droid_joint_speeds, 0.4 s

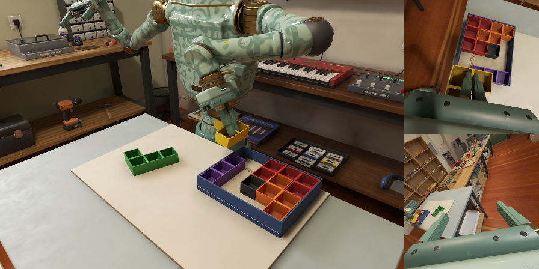R joints 14 53 48 125 -120 104 -27, 435 -410 1135, 79 45 -42, 39 -89 -23, 110. L joints 98 64 -95 113 115 -135 6, 460 420 923, 1 51 -86, 100 -3 0, 4. Torso joints 267. Camera 1000 815 1275, -64 -60 -48, -67 74 -3

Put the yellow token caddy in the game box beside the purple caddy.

[0.00, 0.00, 0.00, 0.00, 0.00, 0.00, 0.00, 0.00, -0.24, 0.13, 0.00, -0.17, -0.58, 0.11, -0.31, 1.00, 0.000]
